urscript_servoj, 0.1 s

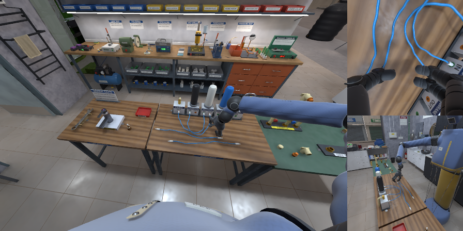R joints 76 54 -101 113 -62 -33 126, 718 -311 80, 33 -3 -94, 90 30 31, 41, tips 0 -32 159, 15 31 160, -15 30 160. Torso joints 843. Base. Camera 136 -4 858, 68 3 -74, 4 -100 0
servoj([1.3350, 0.9390, -1.7672, 1.9687, -1.0843, -0.5778, 2.1983])
rq_move(187)
set_thumb([0.000, -0.032, 0.159])
set_index([0.015, 0.031, 0.160])
set_middle([-0.015, 0.030, 0.160])
set_torso([0.843])
set_base([0.000, 0.000, 0.0000])

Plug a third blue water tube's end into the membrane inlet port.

servoj([1.3266, 0.9416, -1.7488, 1.9475, -1.1428, -0.4984, 2.3382])
set_middle([-0.015, 0.031, 0.160])
set_base([0.000, 0.000, 0.0004])
